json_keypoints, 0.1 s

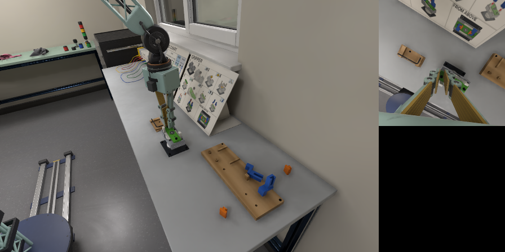R 886 -115 99, -1 1 -100, 38 -92 -1, 14. Base. Camera 695 -780 557, 32 75 -58, 89 -45 -8
{"arm": {"points": [886.7, -115.2, 219.1, 879.6, -98.9, 99.3, 892.5, -130.1, 99.0]}, "base": [0.0, 0.0, 0.000]}

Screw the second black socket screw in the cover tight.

{"arm": {"points": [883.7, -111.2, 219.1, 872.3, -98.5, 99.2, 895.4, -123.2, 99.1]}}
